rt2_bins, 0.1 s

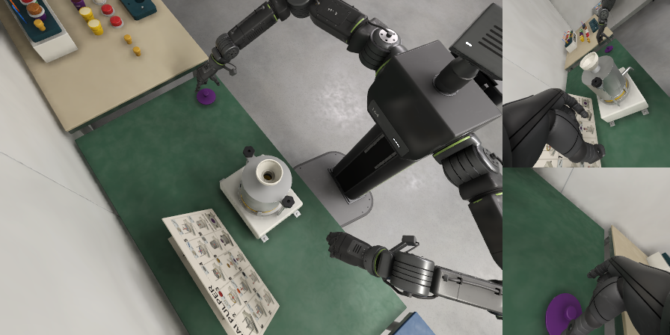R 536 -515 866, -1 0 -100, 100 -5 -1, 59, tips 12 -10 103, 13 86 105, 6 37 62, -8 33 56, -18 33 50. L 458 241 1103, 0 0 -100, -50 87 0, 30, tips 13 -10 104, 12 -69 105, 6 -36 63, -8 -34 56, -18 -33 50. Base. Camera 746 186 1844, -21 -30 -93, -90 43 7

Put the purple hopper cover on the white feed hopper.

0 128 125 124 128 128 128 69 128 128 128 128 128 128 128 128 128 128 128 128 128 128 128 128 128 128 128 128 128 160 128 128 128 128 128 128 128 128 128 128 128 128 128 128 128 128 128 128
